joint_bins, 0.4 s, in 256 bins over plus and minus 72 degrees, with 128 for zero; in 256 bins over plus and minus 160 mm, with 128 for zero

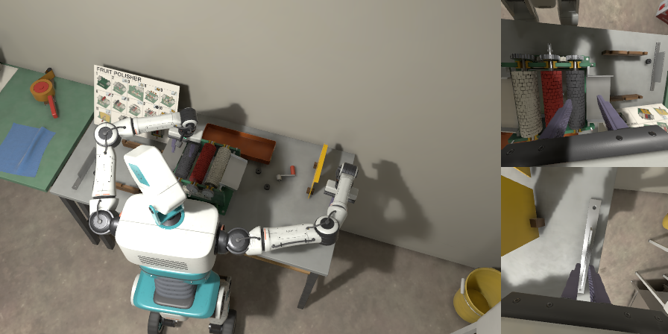R joints 107 77 -119 68 -82 95 1, 355 -601 44, -25 6 -97, -20 -98 -1, 19. L joints 115 12 -98 84 -72 101 -112, 459 69 210, 4 21 -98, 1 98 21, 62. Torso joints 351. Base. Camera -559 -346 1832, 52 6 -85, 15 -99 2

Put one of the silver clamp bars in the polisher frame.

127 127 128 127 129 127 128 8 132 143 125 139 130 126 153 81 128 128 128 128
